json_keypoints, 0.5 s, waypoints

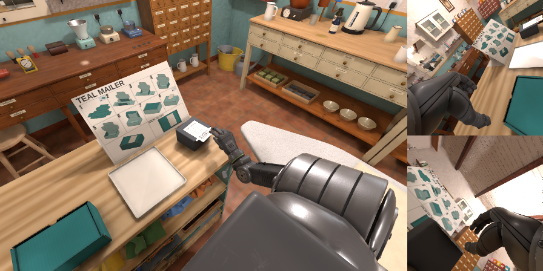R 452 -459 934, 90 -24 -36, 38 4 92, 25, tips 12 21 105, 20 58 106, 5 58 106, -8 34 55, -18 33 50. L 544 227 1103, 11 -8 -99, -79 60 -14, 59, tips 13 -4 105, 18 -75 105, 3 -75 105, -11 -76 102, -23 -77 91. Base. Head -45 48. Camera 109 -56 1520, 47 -47 -74, -71 -71 0
{"right": {"points": [343.9, -430.2, 977.0, 443.2, -460.4, 912.9, 460.4, -458.6, 954.2], "thumb": [12.4, 20.5, 104.7], "index": [19.9, 57.8, 105.5], "middle": [5.5, 58.0, 105.7], "ring": [-8.1, 33.9, 55.2], "little": [-18.1, 33.1, 49.9]}, "left": {"points": [530.8, 236.5, 1221.7, 512.9, 250.6, 1097.5, 575.3, 203.4, 1108.2], "thumb": [13.1, -3.7, 104.9], "index": [17.7, -75.0, 105.2], "middle": [3.1, -75.4, 105.1], "ring": [-10.6, -75.7, 102.1], "little": [-23.2, -77.2, 91.0]}, "base": [0.0, 0.0, 0.000], "head": [-0.785, 0.838]}

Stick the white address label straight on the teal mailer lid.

{"right": {"points": [373.8, -425.1, 949.4, 473.6, -455.4, 886.1, 490.4, -453.4, 927.4], "thumb": [12.5, 20.4, 104.7], "middle": [5.5, 58.1, 105.7], "ring": [-8.1, 34.2, 54.4], "little": [-17.9, 33.1, 49.3]}, "left": {"points": [530.6, 236.7, 1221.7, 512.8, 250.7, 1097.5, 575.1, 203.5, 1108.3], "thumb": [12.9, -3.7, 104.9], "index": [17.7, -75.2, 105.1], "middle": [3.1, -75.6, 105.2], "ring": [-10.5, -75.9, 102.2], "little": [-23.1, -77.3, 91.2]}}
